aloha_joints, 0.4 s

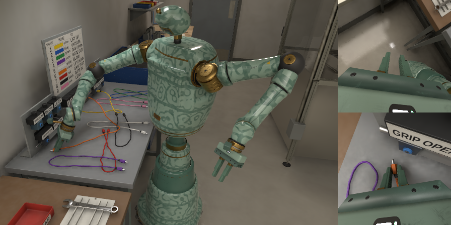R joints 74 29 -107 68 62 -55 91, 608 -236 16, 49 -10 -86, -18 -98 1, 16. L joints 50 128 -103 138 32 -14 57, 190 480 153, 50 0 -87, -1 -100 0, 25. Torso joints 422. Base. Camera 822 942 827, -55 -69 -47, -80 60 5
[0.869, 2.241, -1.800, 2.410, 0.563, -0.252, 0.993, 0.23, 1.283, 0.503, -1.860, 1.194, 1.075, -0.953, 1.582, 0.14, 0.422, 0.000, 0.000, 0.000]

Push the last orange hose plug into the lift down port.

[0.868, 2.242, -1.799, 2.410, 0.563, -0.250, 0.992, 0.23, 1.385, 0.578, -1.880, 1.424, 1.118, -1.103, 1.711, 0.00, 0.421, 0.000, 0.000, 0.000]
